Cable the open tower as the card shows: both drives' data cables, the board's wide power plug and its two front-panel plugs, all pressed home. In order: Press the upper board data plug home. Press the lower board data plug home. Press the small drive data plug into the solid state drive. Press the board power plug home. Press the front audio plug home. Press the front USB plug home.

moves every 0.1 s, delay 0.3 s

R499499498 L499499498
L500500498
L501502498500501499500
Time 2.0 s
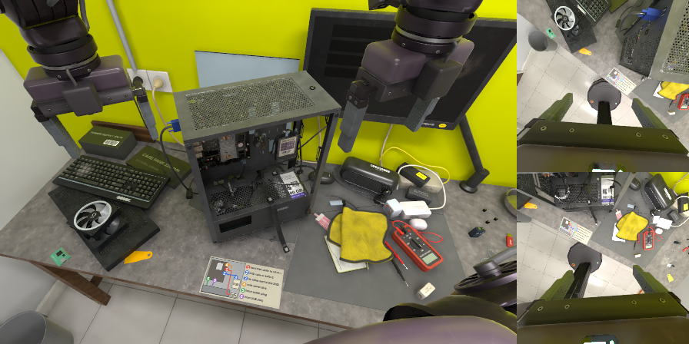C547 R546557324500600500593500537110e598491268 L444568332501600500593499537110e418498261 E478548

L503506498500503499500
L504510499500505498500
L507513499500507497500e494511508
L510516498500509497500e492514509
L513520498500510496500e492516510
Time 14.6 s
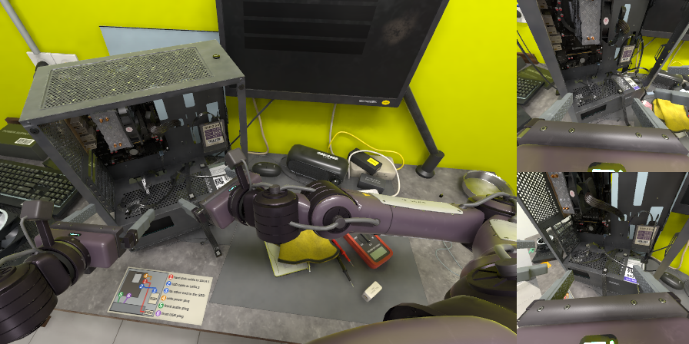C547 R475603338437546562570500571110e599589304 L436603323509546588600500490110e388592198 E478548

R500507499e497515502 L501507499e498513504
hold
hold
hold
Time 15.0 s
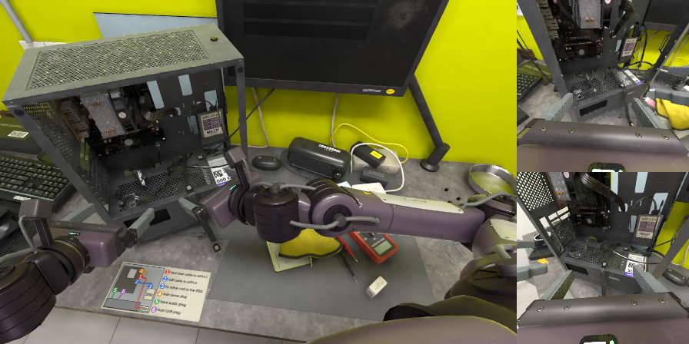C547 R474602338437546562570500571110e598588304 L435602323509546588600500490110e387591199 E478548

hold
hold
L500500499 E509496
E531486
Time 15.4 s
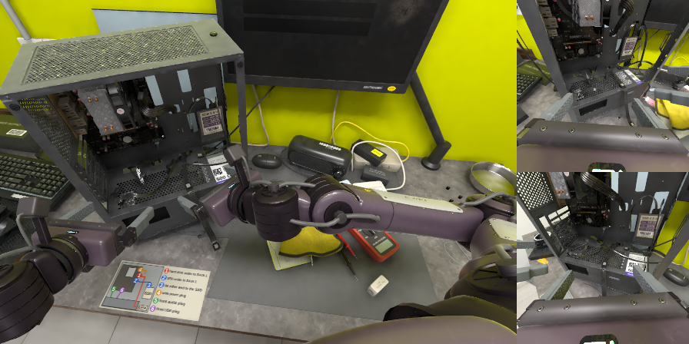C547 R474601338437546562570500571110e598588304 L436601323509546588600500490110e387590199 E478548

E559473
E578465
E576466
E553476
hold
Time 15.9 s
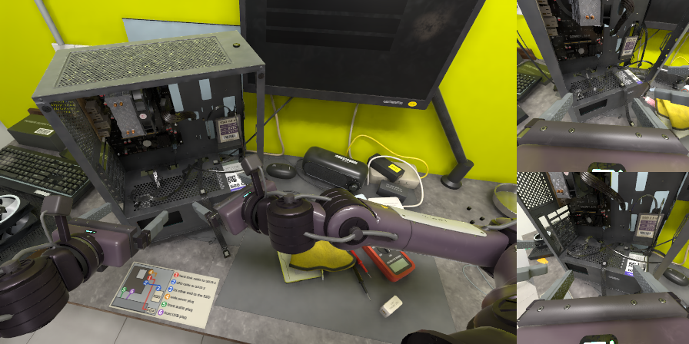C543 R491603340447546571580500560110e608589287 L450603331522546586597500475110e384591216 E487544

hold
hold
hold
hold
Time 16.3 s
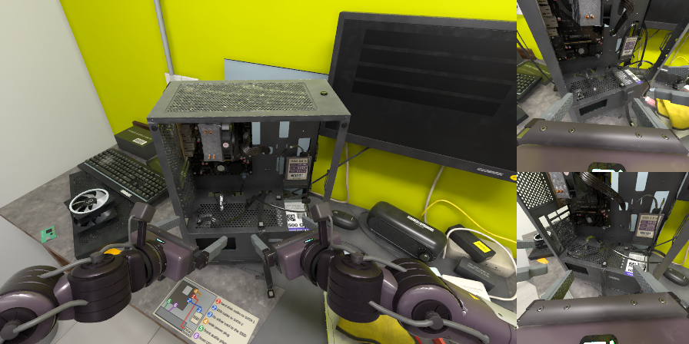C537 R515605339464546581592500540110e618591261 L473604339541546579589500454110e383593241 E500538

hold
R497502507500505500460 L497507507495495502460
R494505515500510500460 L494513514491489504460
R493505515500509500460 L493515518490487505460
R495504510500507499500 L493516517489487506500
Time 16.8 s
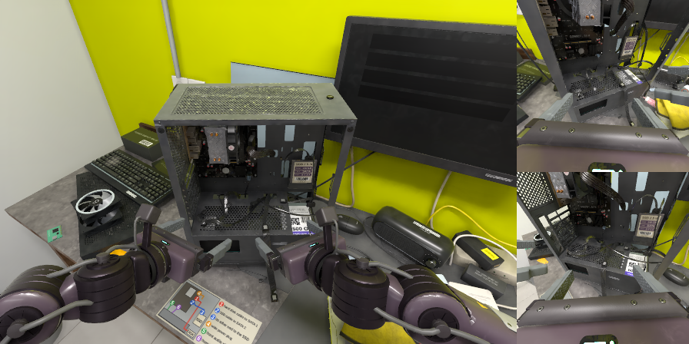C537 R515605340467546582593500537110e616593262 L473606340538549578590500456110e384595245 E500538

R498501504500504499460 L494515515489487506500
R500500501500502500460 L497512514490488505460e534502552
R500500499500501501460 L501509511491492504460e510471554
R500500499500500500463 L498508509493493504460e490446548
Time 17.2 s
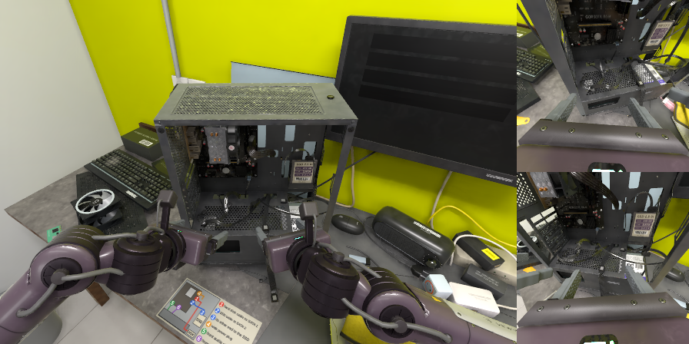C537 R513607345477547585596499527067e611594269 L471613348519564575597501475082e398604262 E500538

L493509508493492504463e488440540
L492508507493492503500e495444533
L494507507494493503500e501454526
L495505506495494502500e505465519
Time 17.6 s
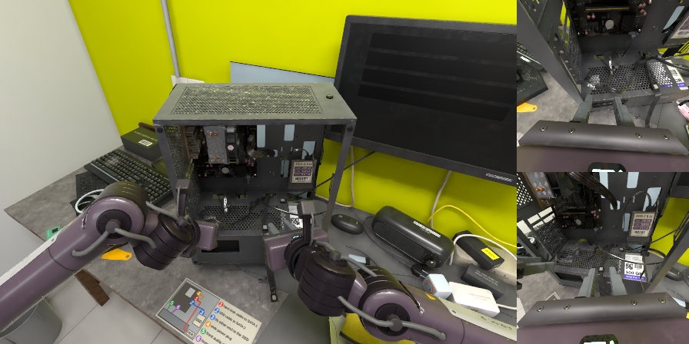C537 R513607345477547585597500526016e610594269 L470617353506573569599505486024e398585282 E500538

Re500499501 L497502503497496501500e505480511
hold
L500500499
L500500499500500500500
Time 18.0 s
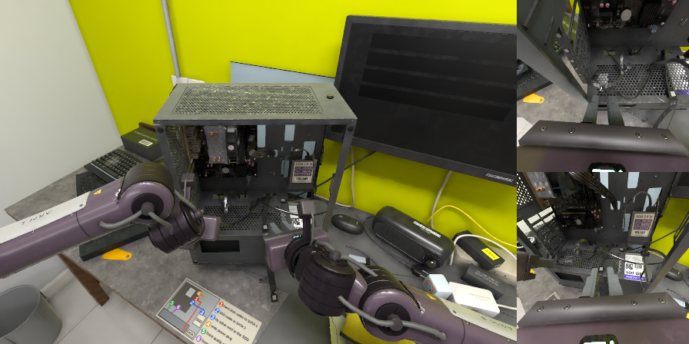C537 R513607345477547585597500526016e610594269 L467620355497577563600508495016e399570291 E500538

hold
hold
hold
hold
L501499499
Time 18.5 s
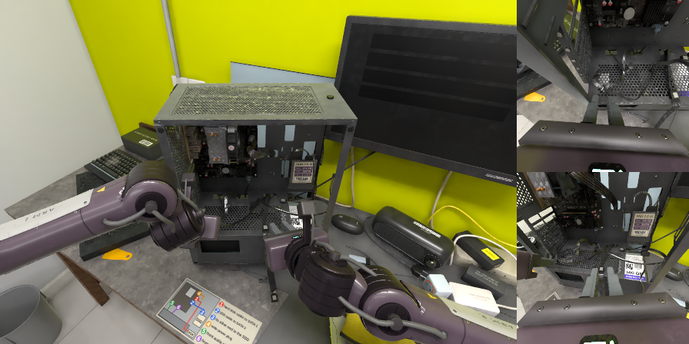C537 R513607345477547585597500526016e611594270 L467620356497577563600508495016e399570291 E500538

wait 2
L501505501506503497500
L500510503513505494500e471507469
L497511503513504495500
L498509504510504496500
L500508506506503497500
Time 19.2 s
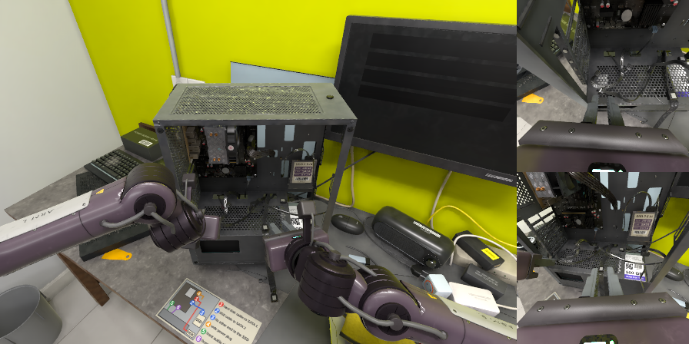C537 R513607345477547585597500526016e610594269 L467622356501574568600505493016e393572285 E500538

L500507507503501498500
L501504504
L501501500501500500500
hold
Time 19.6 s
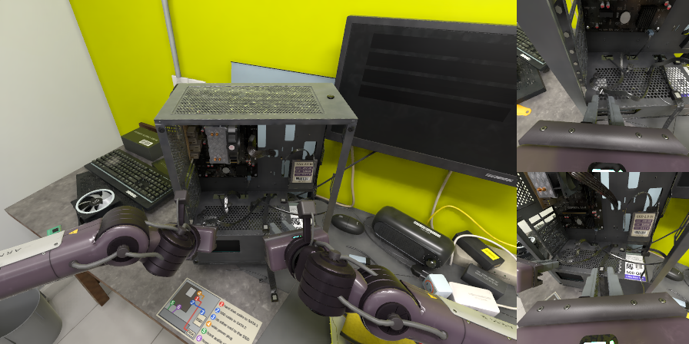C537 R513607345477547585597500526016e611594270 L467626360508564576599501489016e388572278 E500538

L500499498500500500484
L500499499
hold
hold
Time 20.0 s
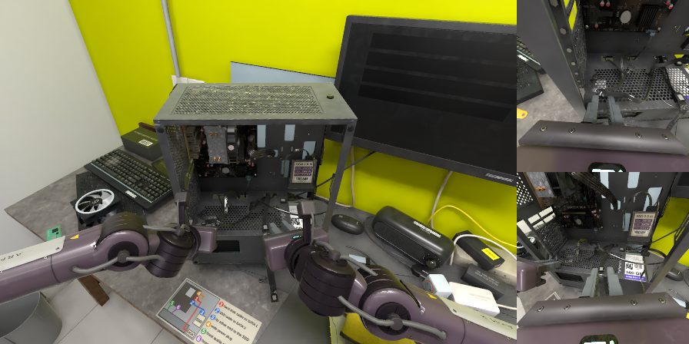C537 R513607345477547585597500526016e611594270 L467627360508563577599501489016e388572278 E500538

hold
hold
hold
hold
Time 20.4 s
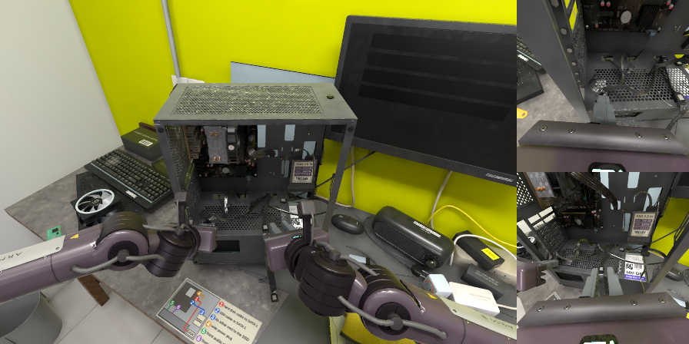C537 R513607345477547585597500526016e611594270 L467627360508564577599501489000e388572278 E500538

L500498498500500500516
hold
L500498498
hold
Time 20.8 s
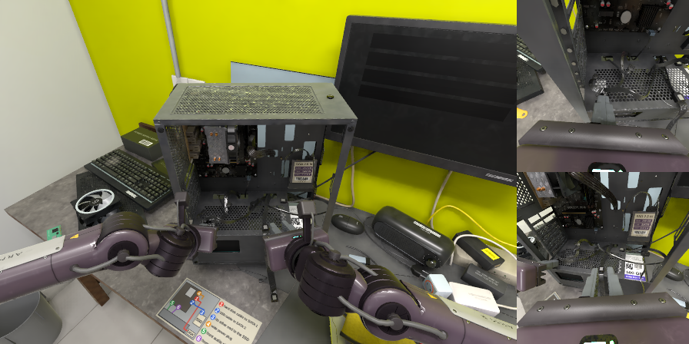C537 R513607345477547585597500526016e611594270 L467626360508564577599501489000e388572278 E500538

L500499498
hold
hold
hold
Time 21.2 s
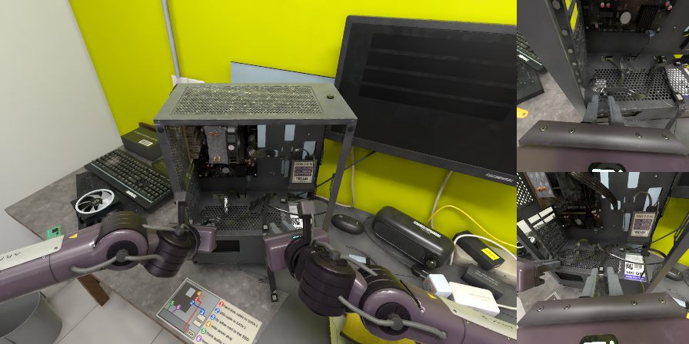C537 R513607345477547585597500526016e611594270 L467626360508564577599501489016e388572278 E500538

L500499501499500501500
L501500502497500501500
L501500502496501502500
L501500502496501502500
L500500503496500501500
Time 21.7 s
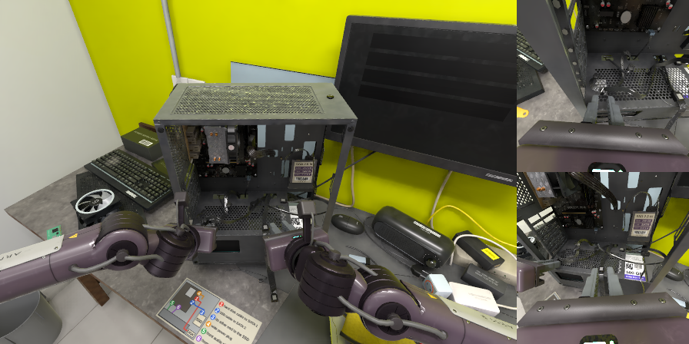C537 R513607345477547585597500526016e611594270 L467626360507565576599502489016e389572279 E500538

L500500502496500501500
hold
hold
hold
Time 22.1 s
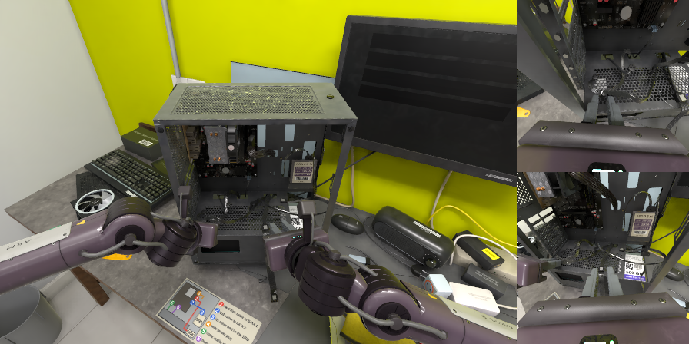C537 R513607345477547585597500526016e611594270 L467627361507570571599503488016e391573282 E500538

L501499499500500500484
hold
hold
hold
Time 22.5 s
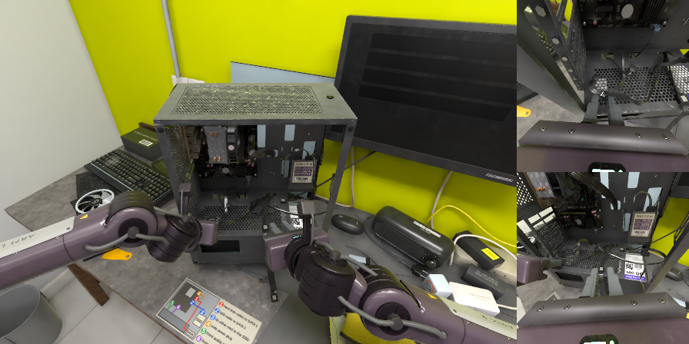C537 R513607345477547585597500526016e611594270 L467627362506571571599503488016e391573283 E500538

hold
hold
hold
hold
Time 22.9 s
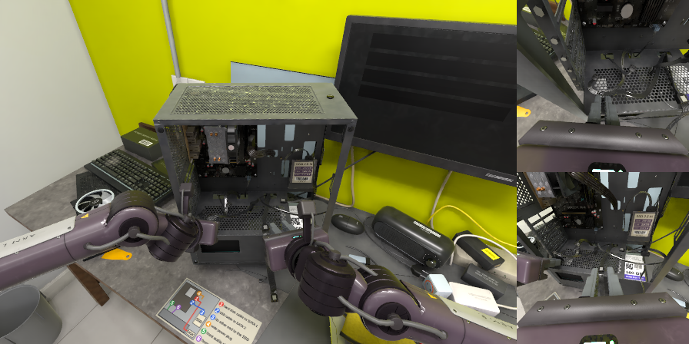C537 R513607345477547585597500526016e611594270 L467627362506571571599503488006e392573283 E500538

hold
Re497506497
Re494514491
Re490521487
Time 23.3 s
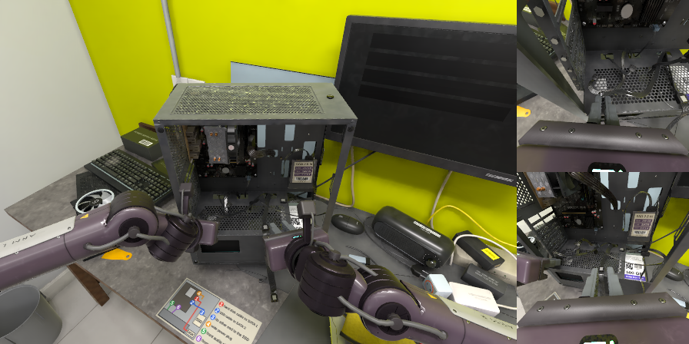C537 R513607345477547585597500526016e611594270 L467627362506571571599503488006e392573283 E500538

Re488522486
Re486522486
R500499499e485521487
Re483522486
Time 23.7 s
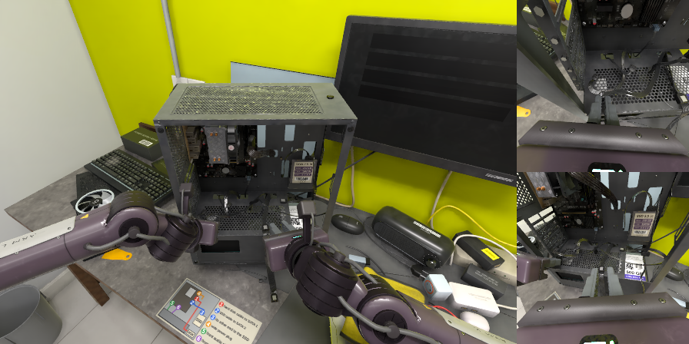C537 R513607345477547585596500526016e607601265 L467627362506571571599503488006e391573283 E500538

Re480522485 L500499499
Re478522485
Re481517487
hold
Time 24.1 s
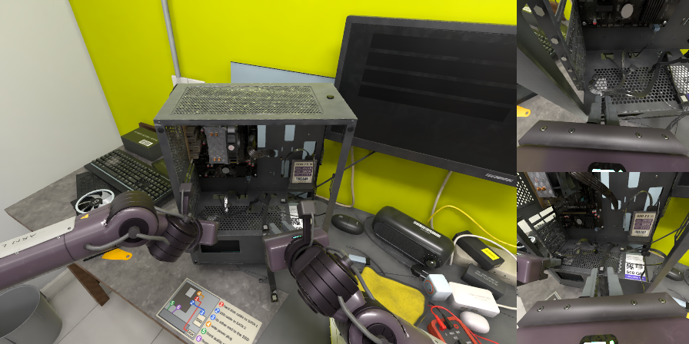C537 R513607345477547585596500526016e600611258 L467627362506571571599503488006e392573282 E500538

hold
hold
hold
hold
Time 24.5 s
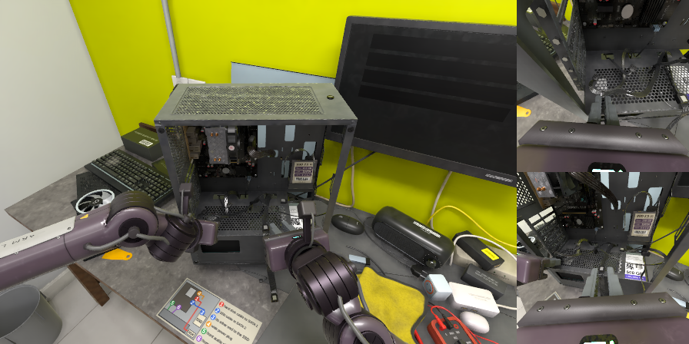C537 R513607345477547585596500526016e595615255 L467627362506571571599503488006e392573283 E500538

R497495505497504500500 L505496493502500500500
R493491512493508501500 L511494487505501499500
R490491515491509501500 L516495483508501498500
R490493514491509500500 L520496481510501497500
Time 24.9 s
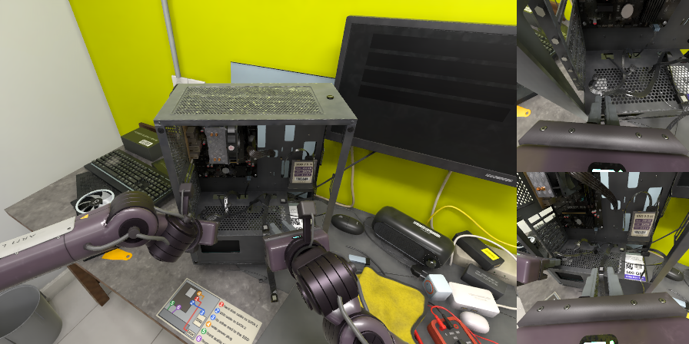C537 R513606346479548585597500524016e594614259 L468626361506570571599503488006e391573283 E500538

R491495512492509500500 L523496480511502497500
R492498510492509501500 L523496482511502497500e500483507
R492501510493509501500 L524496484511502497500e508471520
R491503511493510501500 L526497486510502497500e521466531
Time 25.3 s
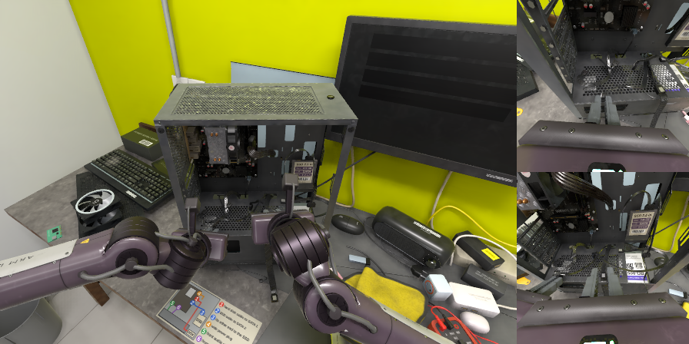C537 R509604353490559580599503510016e586609276 L477625353510559580599501486006e390574280 E500538

R491505511492511501500 L527499487510502498500e537463541
R490506511492511501500 L529499488511503498500e558455547
R490507511492511502500 L529500488511503498500e574455545
R491509511493512502500 L524499490509502499500e567467529
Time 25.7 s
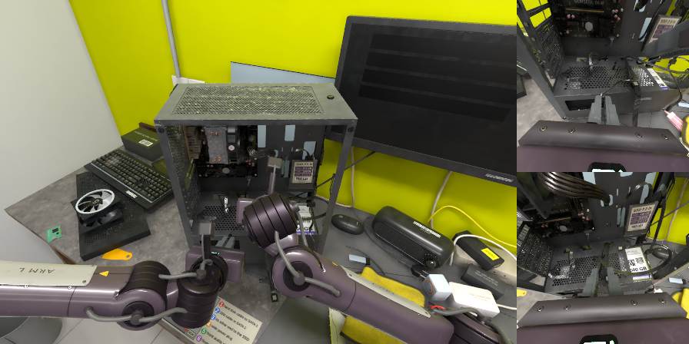C537 R505605358502568573600505494016e577604286 L488624347515546588599500483006e399559293 E500538

R491511510494512502500 L519500491507501499500e550480515
R490513509495511502500 L512500494504501499500e527490505
R490515509496510502500 L506500496502501500500e511498502
R490516509496510502500
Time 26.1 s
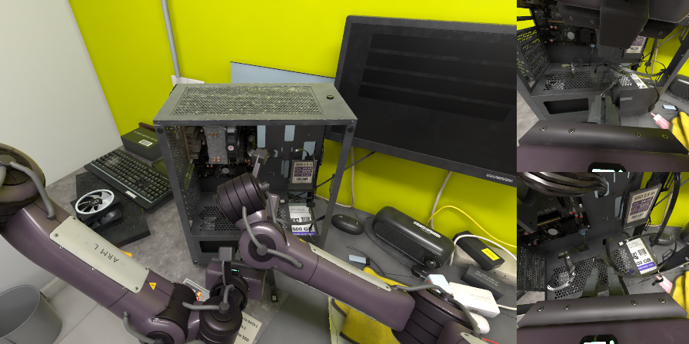C537 R500609364512576564597505475016e565601292 L498624343519532593598500480006e428543306 E500538

R491516509496510502500 L500500498
R494512507496509502500
R496509504497506502500
R498505502499503501500
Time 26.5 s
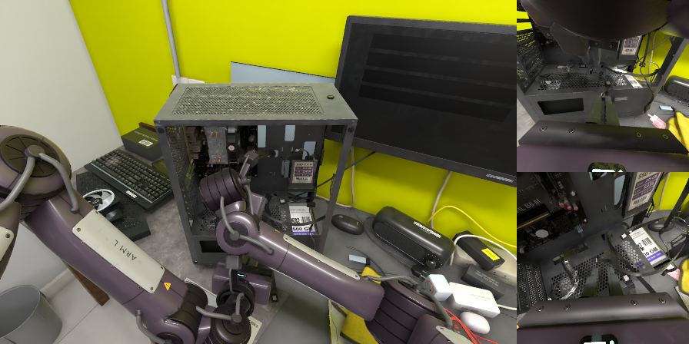C537 R496617368520580556591506459016e555599293 L500624342520531593598501479006e432542307 E500538

R499502500500502500500
hold
hold
hold
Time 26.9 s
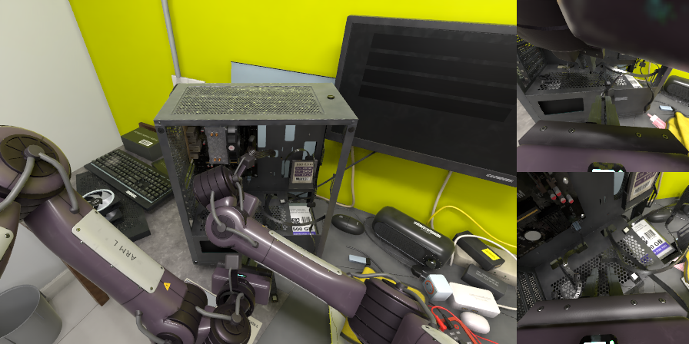C537 R494620370523582552588506453016e551599293 L500624342520531593598500479006e431542307 E500538

hold
hold
R502499499
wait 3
R502504504499499503500
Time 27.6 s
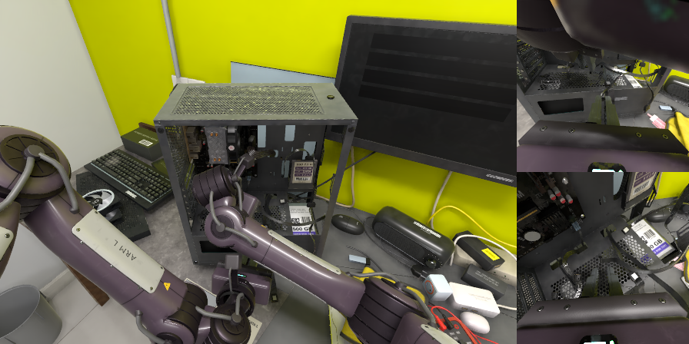C537 R495620370523582552588506453016e551599293 L500624342520531593598500479006e431542307 E500538

R504509510499498505500
R505511511499498505500
R504509509499498504500
R502508506
R502506503
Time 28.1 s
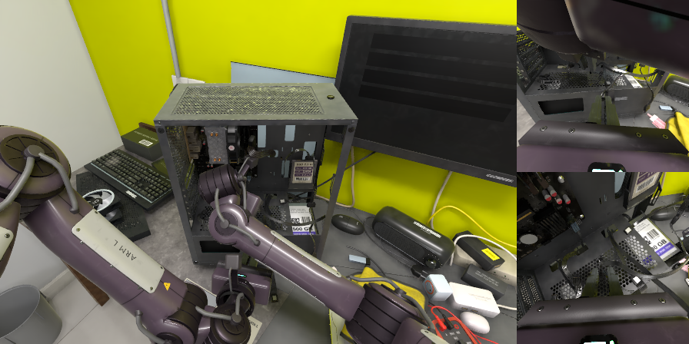C537 R496623373518584552589509454016e549602290 L500624342520531593598500479006e431542307 E500538

R501503501
R501500500
hold
R501499499500500500484
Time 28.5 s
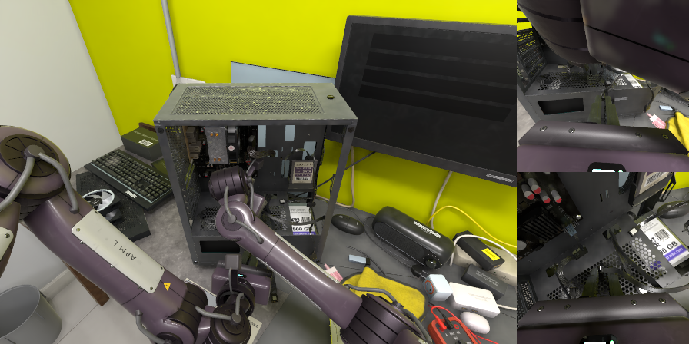C537 R496626376515585551589511456016e548604288 L500624342520531593598500479006e431542307 E500538

hold
hold
hold
hold
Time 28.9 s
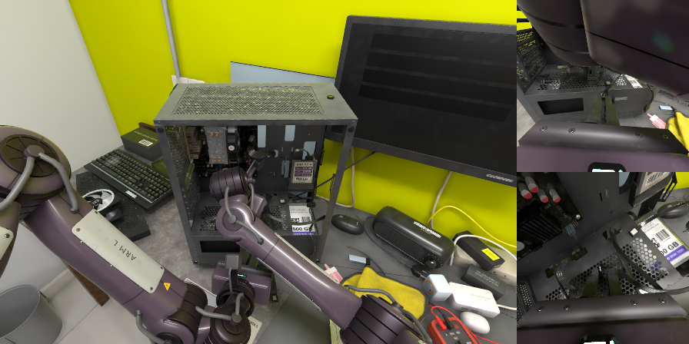C537 R496627376515585551589511456016e548604288 L500624342520531593598500479006e431542307 E500538

hold
hold
hold
R502493496501499499500 L495499499
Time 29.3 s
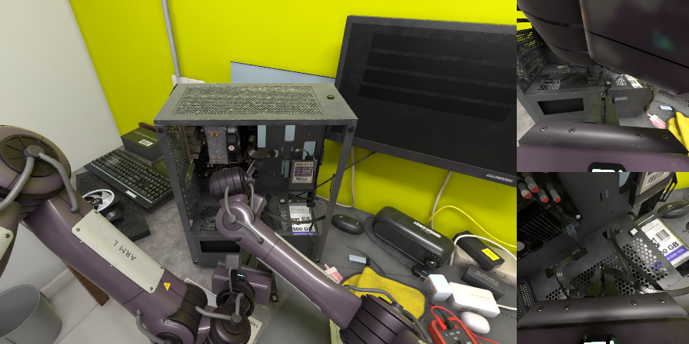C537 R496627376515585551589511456005e548604288 L500624342520531593598500479006e431542307 E500538

R503487494502496498500 L490499500499500500500
R506484493504493497500 L488500499498500500500
R508484492505490495500 L487501499498500500500
R510484491506487493500 L488500500498500500500
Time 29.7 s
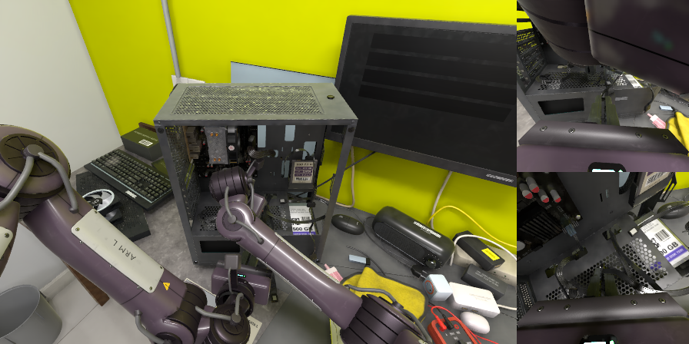C537 R497625375515584552590511457005e550603289 L498624342520531593598500479006e430540306 E500538

R512484491506486493500 L488500499498500501500e495485495
R512484490507486494500 L488500499498500501500e504482495
R512484490508486495500 L488499500498500501500e508484497
R513486490510486495500 L490499500e510488498
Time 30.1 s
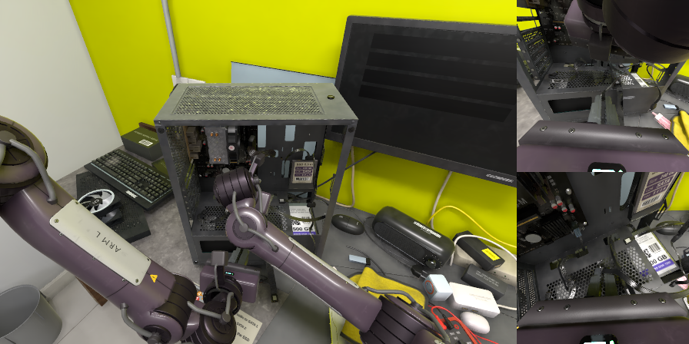C537 R500618372512578561596506474005e560605288 L493624343520534592598500479006e428534305 E500538

R514487490511487497500 L492498501499499500500e516487498
R515488490511487498500 L495496502498500500500e511488498
R515488489511486498500 L498495502498500501500e504490497
R514488489511487498500 L498494502498500501500
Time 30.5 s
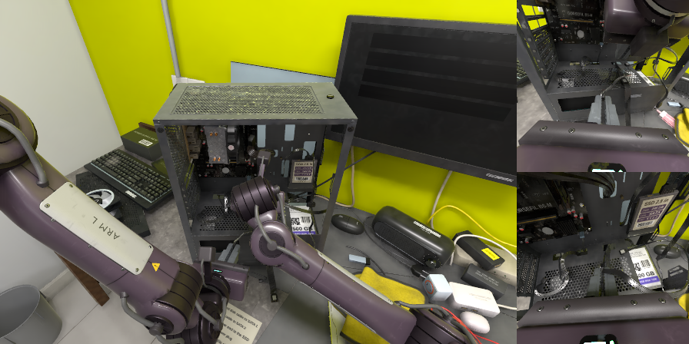C537 R505611368503569572600500495005e572609282 L488624343520537591598500479006e433526304 E500538

R513487489512487499500 L498494503498500501500e496492496
R513487488512487499500 L498497502497501501500e473502494
R514487487513488499500 L498495503e452512491
R514487487514488499500 L496492504499501499500e460510490
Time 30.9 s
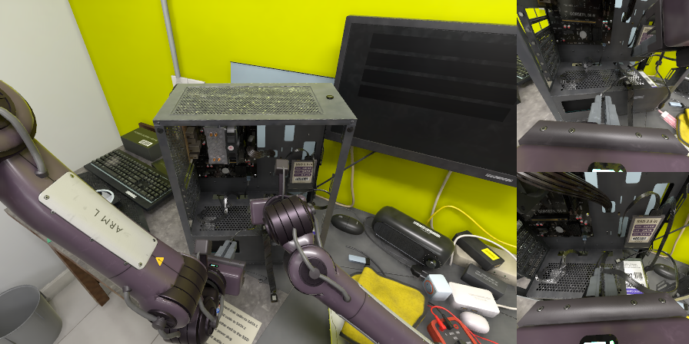C537 R512606364489556582599496516005e578618265 L486623345519540590598500479006e432523302 E500538

R515487486514488500500e476514446 L498492504498502500500e478503492
R518488484513489501500e483507455 L500492503e485501493
R517489484513490501500e497501467 L500493504498501500500e483505494
R513491487511491501500e507499480 L499494504498501500500e483506493
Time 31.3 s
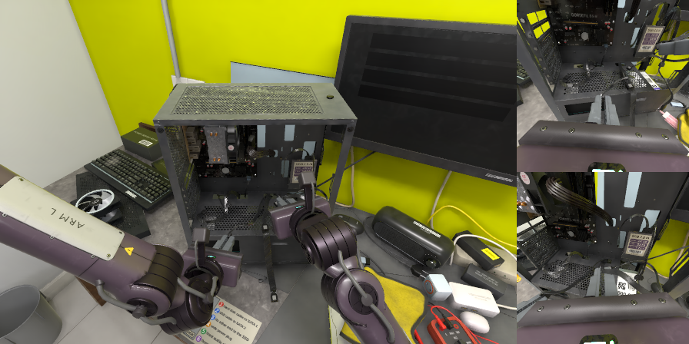C537 R518601359473539588594490533005e571627241 L485620347520543588597500478006e416527298 E500538

R508493490508493501500e510498489 L498494504498501500500
R504496494505496500500e507498495
R502498497502498500500e503499499
R502498498
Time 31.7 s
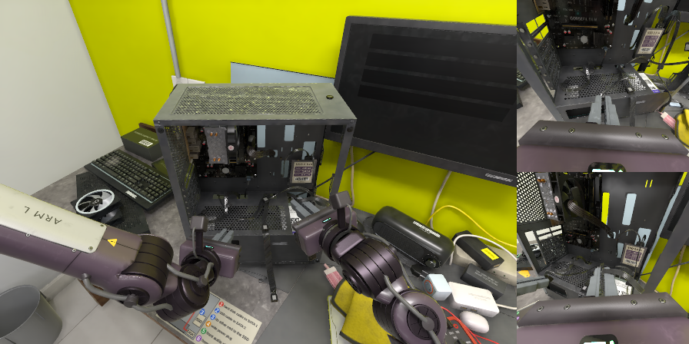C537 R524596353460523589588484544005e572626230 L484617349522546586597500476006e408528295 E500538

hold
hold
hold
hold
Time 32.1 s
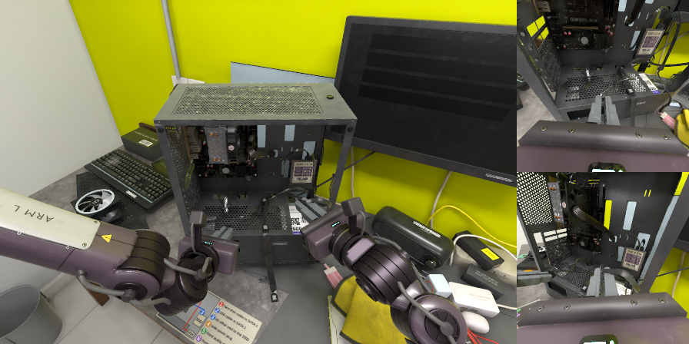C537 R525596352457521588587483546005e573626229 L484617350522547586597500475006e408528295 E500538

hold
R499500499
hold
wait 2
Le490512498
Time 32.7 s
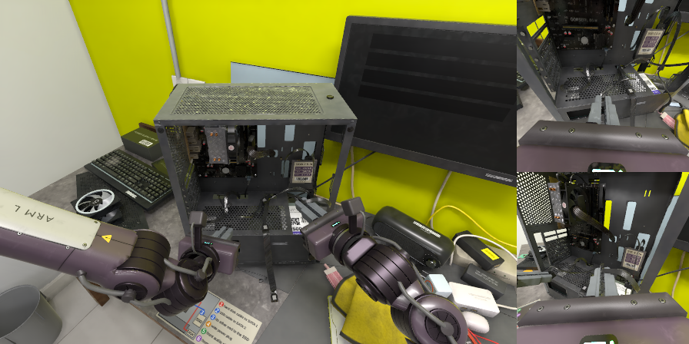C537 R525596352457521588587483546005e573626229 L484617349522546586597500475006e408528295 E500538

L501499499e480525495
Le477531493
L500499499500500500500e478531491
Le481531491
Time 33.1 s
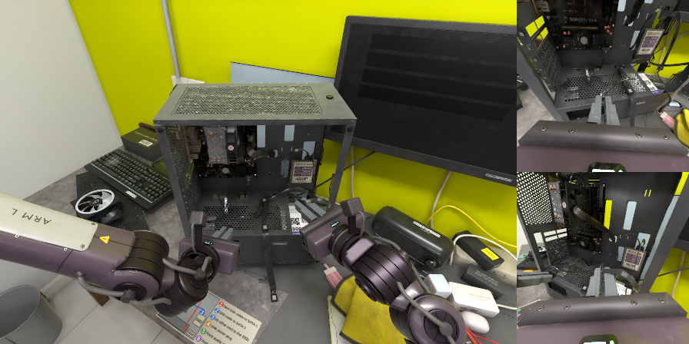C537 R525596352457521588587484546005e573626229 L484617350522547586597500476006e403534294 E500538

L501499498e482532489
Le485530488
Le488529488
Le489528488
